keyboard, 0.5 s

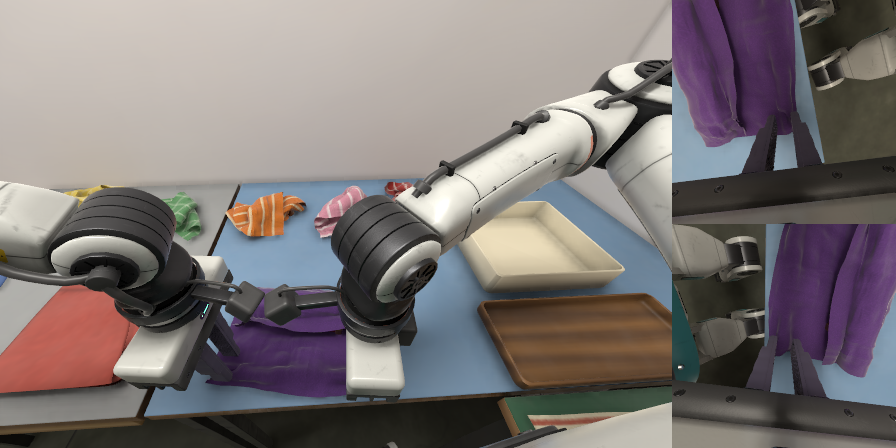R 35 390 122, 0 100 0, 4 0 100, 22. L -162 390 131, 0 100 0, -4 0 -100, 22. Base. Head -15 42. Camera 427, 0 67 74, 100 0 0

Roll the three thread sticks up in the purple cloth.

R> a5 f17 s3 k1 z5 L> a3 f17 z5
